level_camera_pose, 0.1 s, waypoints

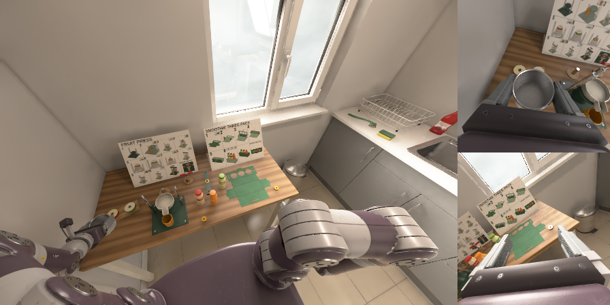R 289 654 309, -8 29 95, 96 29 -1, 94. L -550 675 252, -29 59 75, 93 0 36, 74. Base. Camera 870, 0 71 71, 100 0 0
R572663327492529595596529499094 L363669313471559575593500536074 B500500500

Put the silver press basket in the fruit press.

L390645333482558579597500523069
